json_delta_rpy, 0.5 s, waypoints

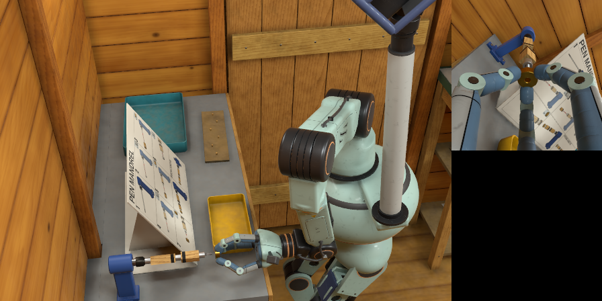R 351 253 123, 100 3 0, 2 -86 50, 19, tips 0 -17 146, 17 9 146, -15 9 146. Base. Camera 406 1198 1219, -6 -77 -63, -99 10 -3

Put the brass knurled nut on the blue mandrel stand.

{"arm": {"position": {"x": 11.9, "y": 0.7, "z": 0.8}, "rotation": {"roll": 0.0, "pitch": 0.0, "yaw": 0.1}, "grip": 0.03, "thumb": {"thumb_x": 0.0, "thumb_y": 10.4, "thumb_z": -5.1}, "index": {"index_x": -13.7, "index_y": -8.0, "index_z": -7.4}, "middle": {"middle_x": 12.4, "middle_y": -7.7, "middle_z": -6.3}}, "base": {"forward": 0.0, "left": -0.1, "turn_left": 0.0}}
